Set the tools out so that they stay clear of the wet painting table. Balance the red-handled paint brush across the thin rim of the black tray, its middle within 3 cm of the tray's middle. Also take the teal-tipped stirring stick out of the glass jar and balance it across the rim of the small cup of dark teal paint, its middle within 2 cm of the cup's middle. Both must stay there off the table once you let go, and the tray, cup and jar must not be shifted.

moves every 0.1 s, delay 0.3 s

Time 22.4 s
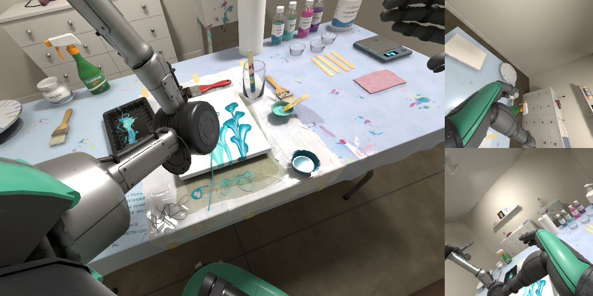C552 R552524303401508511509479597096t515488623i521606624m504606625r487607622l472604602e584591221 L417494340466510594585460535096t515512623i521394624m504394625r487393622l472396602e480560304

hold
R500495499e508494494 L499496499e506494497
R499487498501500500500e519480485 L499488498e516483490
R499477497e525466480 L499478497501500500500e521471483
R500472497e522459480 L500473496e521466481
R500473498e518460484 L500474498e518466481
R500479501e513464486 L500479502e515470481
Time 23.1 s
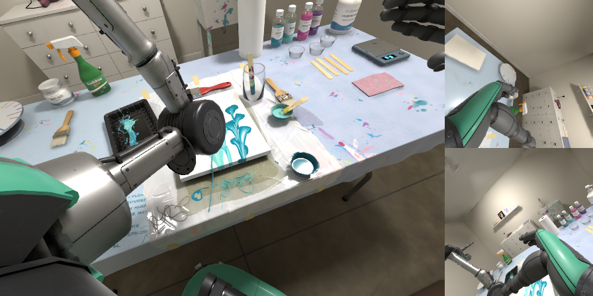C552 R553524303401508511509478597096t515488623i521606624m504606625r487607622l472604602e588591219 L417493340466510594585460535096t515512623i521394624m504394625r487393622l472396602e483560304

R501486503e508469485 L501486504499500500500e513477480
R502495503e506480488 L502495504e512486483
Le508495491
R500503501499500500500
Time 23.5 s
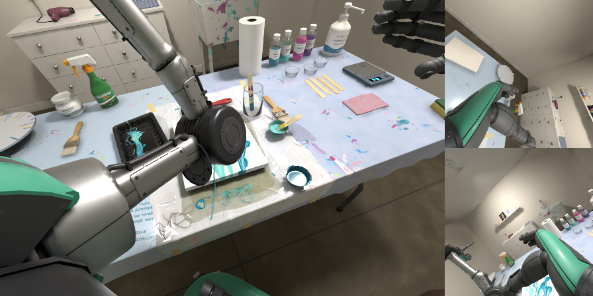C549 R555525308401508511509478597096t515488623i521606624m504606625r487607622l472604602e598587217 L420495345467509594585460534096t515512623i521394624m504394625r487393622l472396602e494558302

R500499501
hold
hold
hold
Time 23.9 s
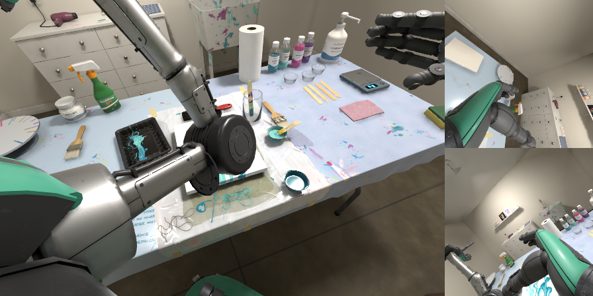C549 R556528309401508511509479597096t515488623i521606624m504606625r487607622l472604602e600585215 L421498347467510594585460534096t515512623i521394624m504394625r487393622l472396602e497558298

Li501500500r500508501l500502501
Li502500500m501500500r500538496l502520507
Li502500500m502500500r502563471l505552498
Lr502554450l507562471
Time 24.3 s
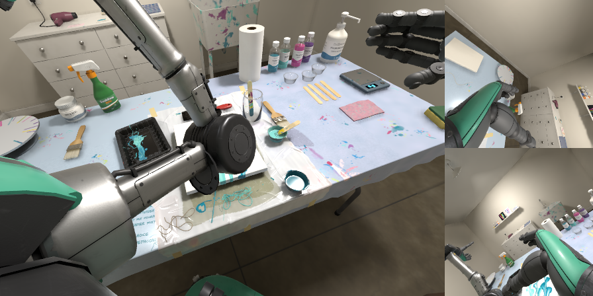C549 R556528309401508511509478597096t515488623i521606624m504606625r487607622l472604602e600585215 L421497347467510594585460534096t515512623i521394624m504394625r487393622l472396602e497558298

Lr502527451l505542452
Lr501505473l502513461
Ll500500484
Lr501500498l501500498
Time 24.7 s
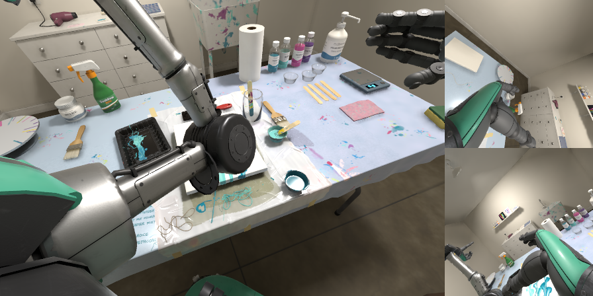C549 R556528309401508511509479597096t515488623i521606624m504606625r487607622l472604602e600585215 L421497347467510594585460534096t515512623i523394624m506394625r489459584l478457589e497558298

L500499504499501501500t500495501i501509501m500506500r500500498l501500497e495501503
L500499511497503502500t500489501i501514501m500511500e488503508
L500498519495506504500t500489501i500514501m500512500e479506514
L500499527493509506500t500487500i500512500m500512500e471507517
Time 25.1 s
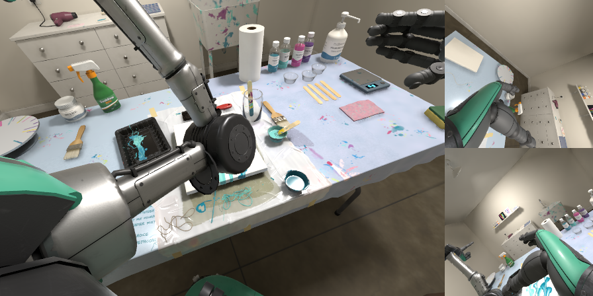C549 R556528309401508511509479597096t515488623i521606624m504606625r487607622l472604602e600585215 L421497347467510594585460534096t515512623i523395624m506394625r490460568l479462562e497558298

L501500533491512507500t500488500i500512500m500512500e467508518
L503502536490513508500t500487500i500511500m500512500e465508516
L505505536489514509500t500487500i500511500m500512500e464509514
L506508535489514509500t500489500i500505500m500512500e463509511
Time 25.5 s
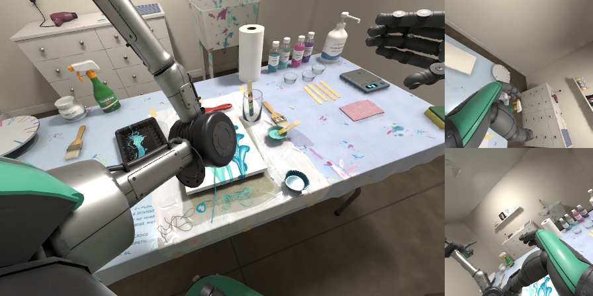C549 R556528309401508511509479597096t515488623i521606624m504606625r487607622l472604602e600585215 L421497356475516595590468529072t515498624i524413626m506409625r490460566l479461559e490560303

L508511533489515509500t500492500i500505500m500505500e464510509
L510513532489515509500t500498500m500504500e464510506
L512517530489515509500t500502500i500501500m501500500e471510503
L513520528489515509500t500496499i500503499m500504499r500499499e482508499
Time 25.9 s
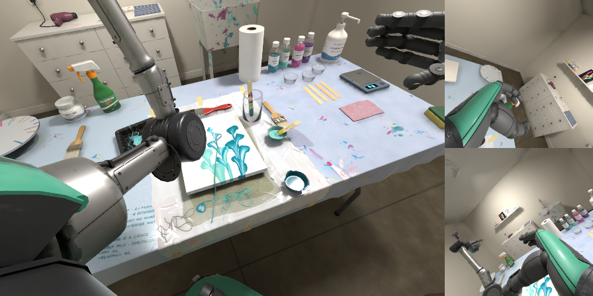C549 R556528309401508511509479597096t515488623i521606624m504606625r487607622l472604602e600585215 L424501370490528595597483516044t515483624i524424626m506424625r490460566l479461559e475563309

L515524526489515508500t500498500i500501500m500501500r500499500
L517526524490514508500t500496500i500503500m500502500
L518530522490514509500t500500501i500499500m500500501r500500501
L520533521489514509500
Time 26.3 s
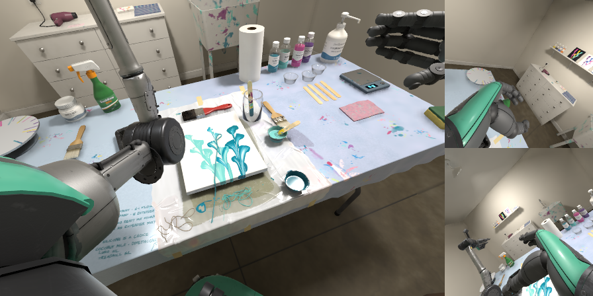C549 R556528309401508511509479597096t515488623i521606624m504606625r487607622l472604602e600585215 L430509382504543590600497497038t515480624i524427625m506427625r490460566l479461559e464567310

L521536519489514509500t500501500
L523538517489514509500
L524541515489514509500
L526542514489514509500
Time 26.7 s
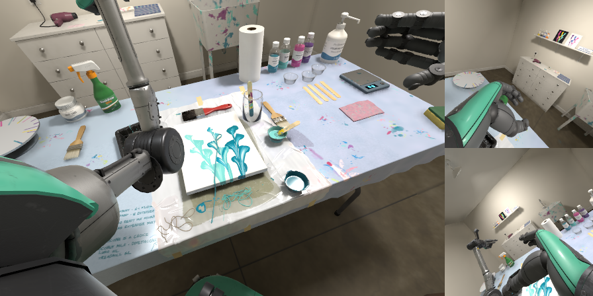C549 R556528309401508511509479597096t515488623i521606624m504606625r487607622l472604602e600585215 L438522391515557581597507478037t515479625i524427625m506427626r490460566l479461559e463572308

L526543514489514509500
L526544514489514508500
L526544514489514508500
L526544514489514509500
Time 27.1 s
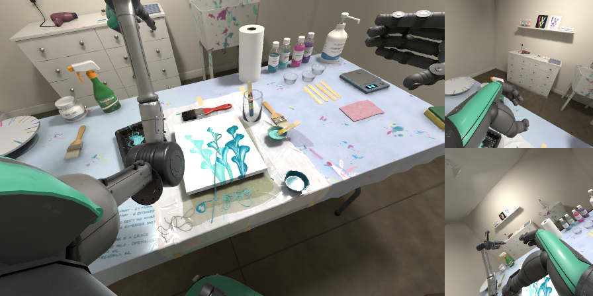C549 R556528309401508511509479597096t515488623i521606624m504606625r487607622l472604602e600585215 L448539397521571567590514458038t515480624i524427625m506427626r490460566l479461559e463577304

L526544514489514509500
L526544514489514509500
L527545514489514508500
L527544515490514508500
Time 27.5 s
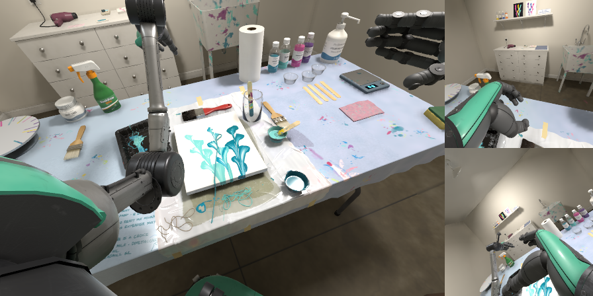C549 R556528309401508511509479597096t515488623i521606624m504606625r487607622l472604602e600585215 L458558402523583551578516439038t515480624i524427625m506427626r490460566l479461559e462581301

L527544515490514508500
L527544514489514509500
L527545514489514509500
L528544514490514508500
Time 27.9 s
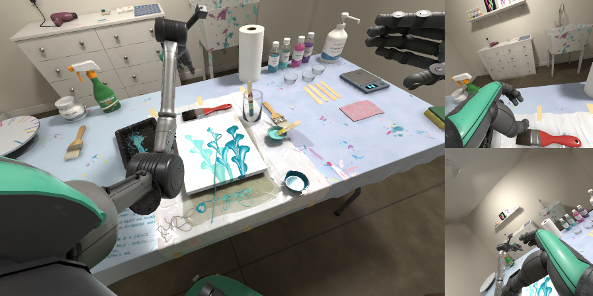C549 R556528309401508511509479597096t515488623i521606624m504606625r487607622l472604602e600585215 L469577407520592533562514423038t515480624i524427625m506427626r490460566l479461559e462582300

L525544513490513508500
L522542511491511507500
L516539509493510506500
L512535506495508505500
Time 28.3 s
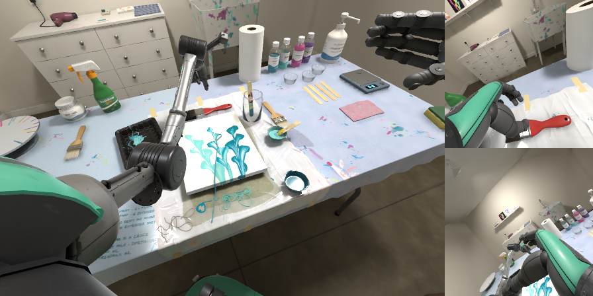C549 R556528309401508511509479597096t515488623i521606624m504606625r487607622l472604602e600585215 L480596412513598515544507411038t515480624i524427625m506427626r490460566l479461559e464578303

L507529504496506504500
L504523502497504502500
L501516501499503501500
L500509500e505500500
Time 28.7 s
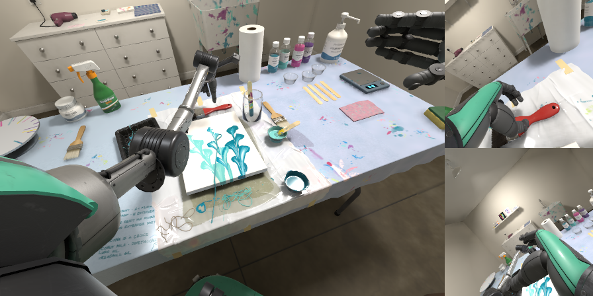C549 R556528309401508511509479597096t515488623i521606624m504606625r487607622l472604602e600585215 L486612414505600503532501405038t515480624i524427625m506427626r490460566l479461559e466571307

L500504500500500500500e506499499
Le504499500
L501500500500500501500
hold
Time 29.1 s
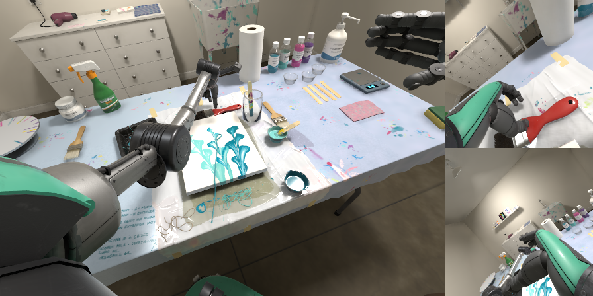C549 R556528309401508511509479597096t515488623i521606624m504606625r487607622l472604602e600585215 L486618415504600501529499404038t515480624i524427625m506427626r490460566l479461559e467569309

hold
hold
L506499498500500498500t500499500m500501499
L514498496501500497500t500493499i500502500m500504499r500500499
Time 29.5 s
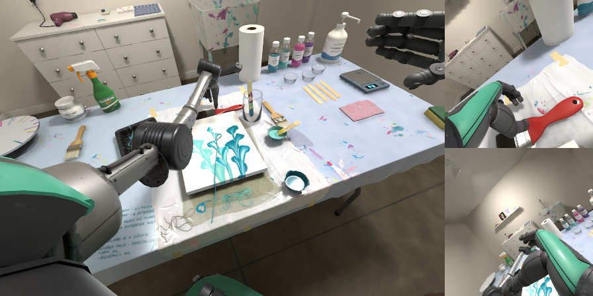C549 R556528309401508511509479597096t515488623i521606624m504606625r487607622l472604602e600585215 L486618415503600500529499404038t515480624i524427625m506427626r490460566l479461559e468568309

L520498494501499496500t500498500i500501500m500502500r500500499
L521498493501499495500t500496500i500502500m500502500
L519499494501499495500t501490498i499505499m500505498r500500498l500499498
L515499496501500497500t500499500i500501500m500501500r500500501l500500501
L510499497501500498500t500503500m500499500r500500501l500500501
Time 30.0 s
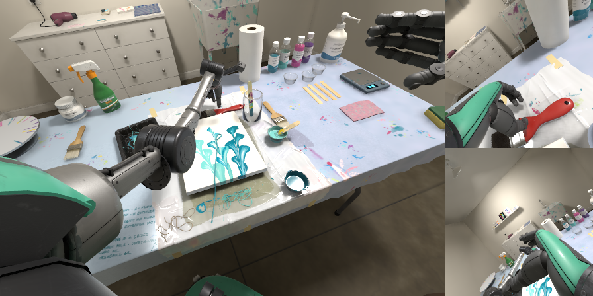C549 R556528309401508511509479597096t515488623i521606624m504606625r487607622l472604602e600585215 L491617413506600501529499404032t515476624i524428625m506430625r490460566l479461559e470569307

L506499498i501499501m500497501
hold
L501499500
hold
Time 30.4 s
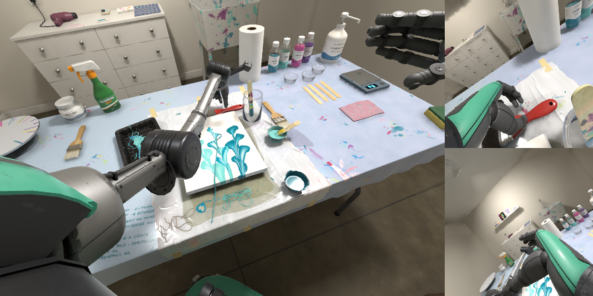C549 R556528309401508511509479597096t515488623i521606624m504606625r487607622l472604602e600585215 L498617412511599503529499404027t515473624i523430625m506431625r490460566l479461559e473571306

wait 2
L500501499
L501503499
L502505499500499499500
L502505499
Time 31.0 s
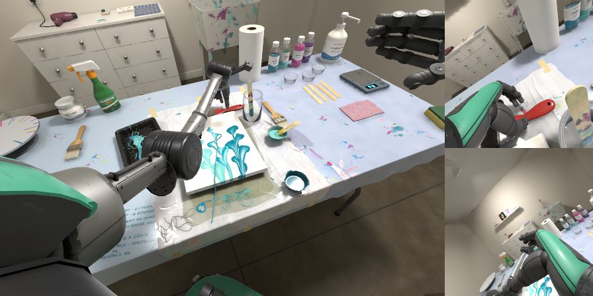C549 R556528309401508511509479597096t515488623i521606624m504606625r487607622l472604602e600585215 L498617411512599503530499404031t515476624i524430626m506430625r490460566l479461560e473571305

L502506499500499500500
L501506500
L500505500
L499505500
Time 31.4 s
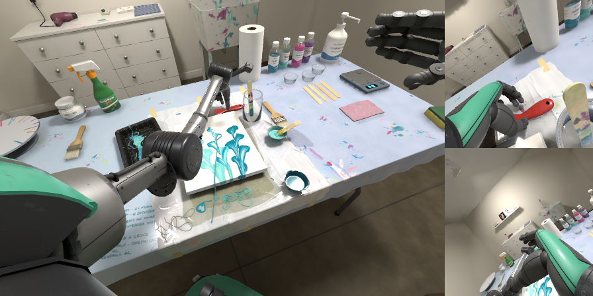C549 R556528309401508511509479597096t515488623i521606624m504606625r487607622l472604602e600585215 L499619411513599503530499405031t515476624i524430626m506430625r490460566l479461560e473572305

L500506500
L500506500
L500506500
L500506499
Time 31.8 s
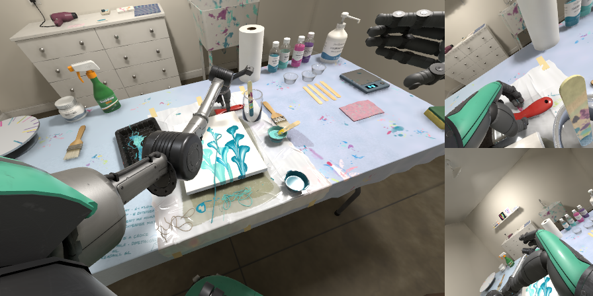C549 R556528309401508511509479597096t515488623i521606624m504606625r487607622l472604602e600585215 L499621411512599503531499405031t515476624i524430626m506430625r490460566l479461560e473571305

L500506500
L500506500
L500508499
L500510499m500498502
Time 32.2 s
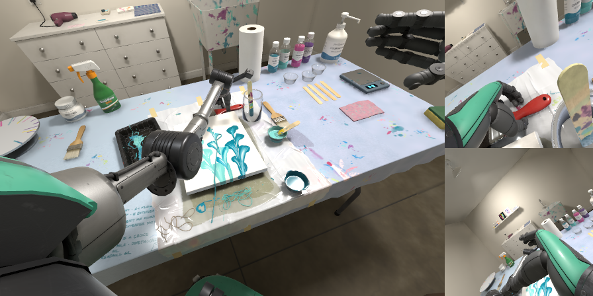C549 R556528309401508511509479597096t515488623i521606624m504606625r487607622l472604602e600585215 L499624411512599503531499405032t515477624i524430626m506430625r490460566l479461560e473571305

L500500499
Lt500500501
L500501500m501497502
hold
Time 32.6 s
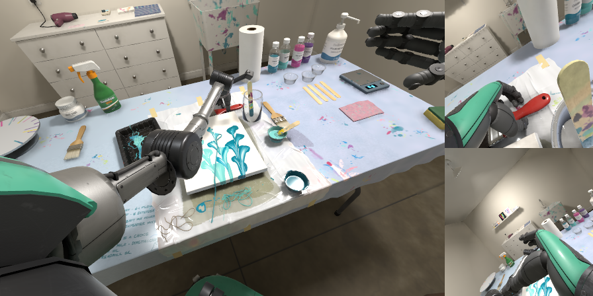C549 R556528309401508511509478597096t515488623i521606624m504606625r487607622l472604602e600585216 L499624412512599504531500405031t515477624i524430626m506431624r490460566l479461560e473571306

hold
hold
L500502499t500493500i500506500m500504501
Lm500505500
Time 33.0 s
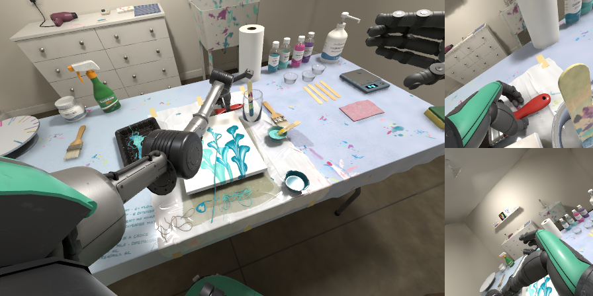C549 R556528309401508511509478597096t515488623i521606624m504606625r487607622l472604602e600585215 L499624412512599503531500405031t515477625i524430626m506431625r490460566l479461560e473571306

Lt500493500i499506500m500506500
Li499506500m499506500
Lt500500499i500501499m500505500
Li500501499m500505500
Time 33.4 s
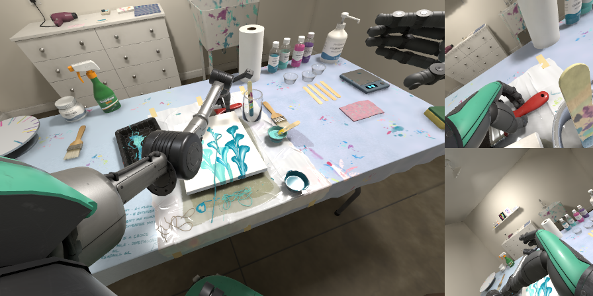C549 R556528309401508511509478597096t515488623i521606624m504606625r487607622l472604602e600585215 L499623411512599504531500405023t515472625i524434626m507434626r490460566l479461560e473571305

Lt500499499m500506500
Lt500490498i499505499m500502499r500500499l500500499
Lt501481495i499509498m499505497r500500497l500500497
Lt502475492i498512497m499508495l501500497
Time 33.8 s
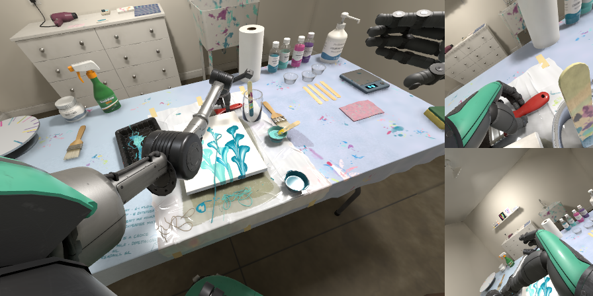C549 R556528309401508511509478597096t515488623i521606624m504606625r487607622l472604602e600585215 L499623411512599503531500405021t515473625i524435625m507439625r490460566l479461560e473571305

L500499499m499510496r500500497
L500493499r500500497l501499498
L500484500t503478493l501500498
L500475500i499512496r500500497l500500498
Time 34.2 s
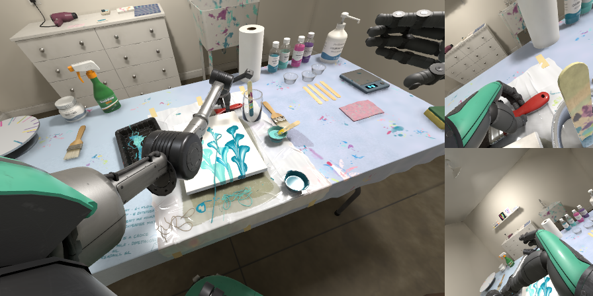C549 R556528309401508511509478597096t515488623i521606624m504606625r487607622l472604602e600585215 L499624411512599503531499405017t515470624i524437626m506439625r490460563l479461557e473571305

L496468498m499510495r500500497l500500498
L488464493502498500500
L476467487505496501500r500499497l500499498
L464478479508494502500
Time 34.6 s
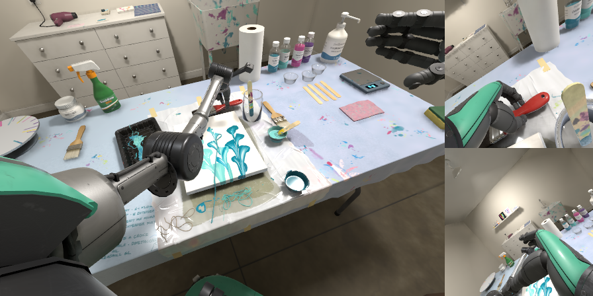C549 R556528309401508511509479597096t515488623i521606624m504606625r487607622l472604602e600585215 L499617411512599503531499405017t514470624i524437626m506439626r490460560l479461555e473571305

L455488474509494502500
L451493472510493502500m500510495r499499499l500499499
L451495473509493502500
L451497473507493502500
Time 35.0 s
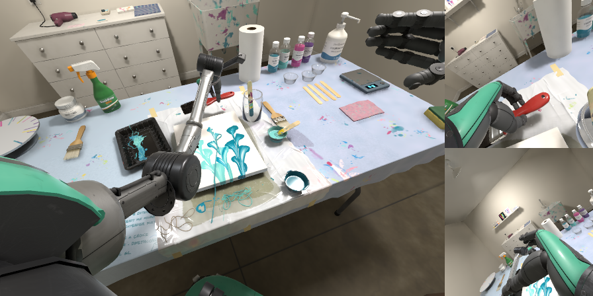C549 R556528309401508511509479597096t515488623i521606624m504606625r487607622l472604602e600585215 L489606405511599512536507407017t514470624i524437626m506439625r490459557l479460552e471580299

L451498473504493501500i498512496r500499499l500499499
L451500473501493501500
L451501474498494501500
L451502475495494500500
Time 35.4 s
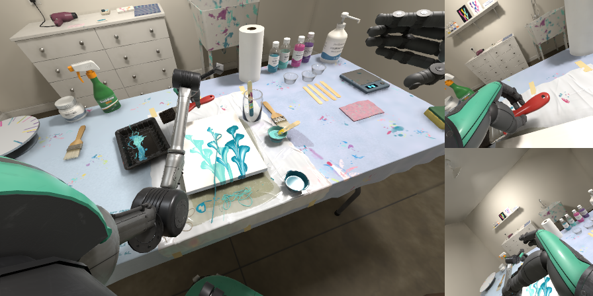C549 R556528309401508511509479597096t515488623i521606624m504606625r487607622l472604602e600585215 L469604395508597524545518412017t514470624i524437625m506439625r490458557l478459552e464594286

L452503475492494499500
L453504476490495499500
L455504477489496499500e489500500
L459504480490496499500e496499502
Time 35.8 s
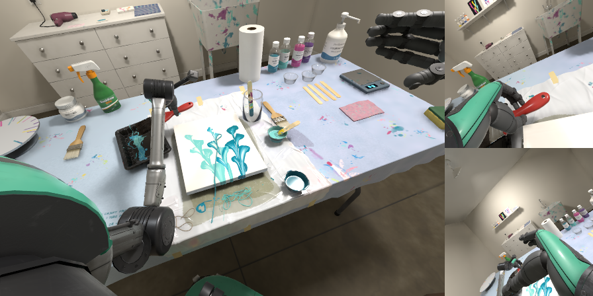C549 R556528309401508511509478597096t515488623i521606624m504606625r487607622l472604602e600585215 L450604385506597522552515416017t514470624i524437625m506439625r490458556l478458551e456599278

L467507483492496499500e501499502
L475511487494497500500e501500500
L483514491495498500500e501501497
L490516495e501502496
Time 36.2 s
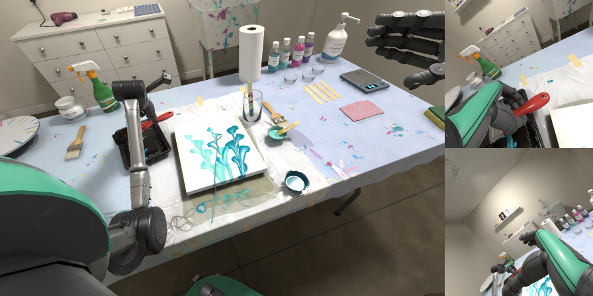C549 R556528309401508511509478597096t515488623i521606624m504606625r487607622l472604602e600585215 L433607375507599509557503418017t514470624i524437625m506439625r490458556l478458551e452600277

L496513498t504478493r500499500
hold
L500501500
hold
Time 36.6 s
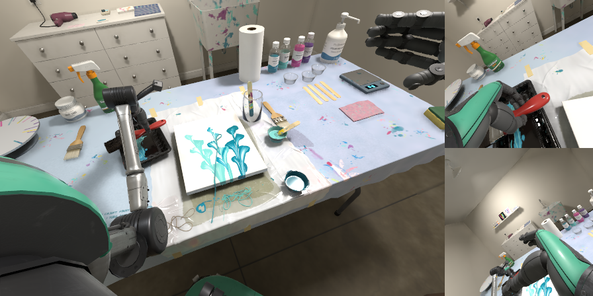C549 R556528309401508511509479597096t515488623i521606624m504606625r487607622l472604602e600585215 L426612372507600503559498419017t514470624i524437625m506439625r490458556l478458551e452600276

hold
L500500500
L501502499
L501504498500500501500
L501505498
L501505499
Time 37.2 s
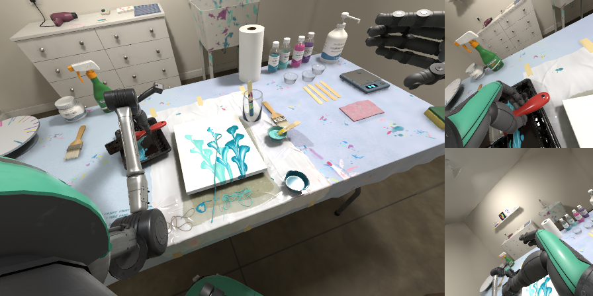C549 R556528309401508511509478597096t515488623i521606624m504606625r487607622l472604602e600585215 L426613372507600503559498419017t515470624i524437625m506440625r490457556l478458551e453600275

L501506499
L500506499
L500506500
L500504500
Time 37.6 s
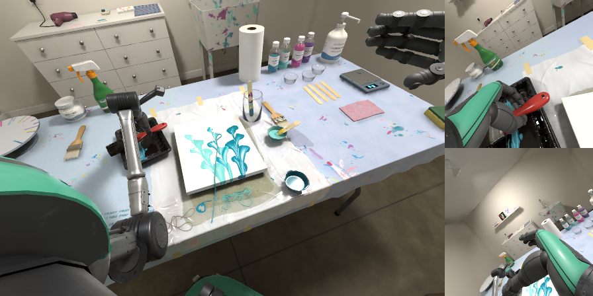C549 R556528309401508511509479597096t515488623i521606624m504606625r487607622l472604602e600585215 L427615372506600503559499419017t515470624i524437625m506440625r490457556l478458551e453601274

hold
L500499500
hold
Lt504478493i498513496
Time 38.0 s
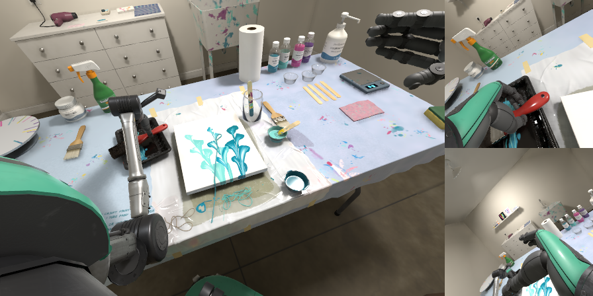C549 R556528309401508511509478597096t515488623i521606624m504606625r487607622l472604602e600585215 L427617372506600504559499419017t515470624i524437625m506440625r490457556l478458551e453601273

hold
hold
hold
Lt503486496i498509497m500506497
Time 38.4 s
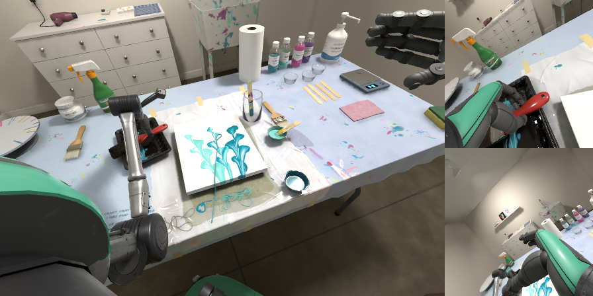C549 R556528309401508511509479597096t515488623i521606624m504606625r487607622l472604602e600585215 L427617371507600503559499419017t515470624i524437625m506440625r490457556l478458551e453601273

Lt501497499i500502499m500501499
L500500499t500501500i500499500m500499500
Lt500501500i500498500m500498500
Lt500501500i500498500m500498500
L500500500t500502500i500498500m500498500
